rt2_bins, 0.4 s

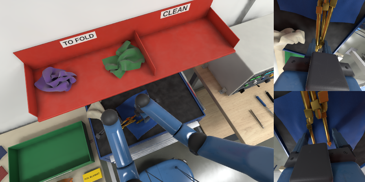R 526 31 18, 0 0 -100, 97 25 0, 82. L 490 205 62, 0 0 -100, -98 -22 0, 27. Base. Camera 238 157 991, 42 -14 -90, -37 -93 -2

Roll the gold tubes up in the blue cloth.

0 128 128 128 128 128 128 139 128 128 128 128 128 128 255 128 128 128
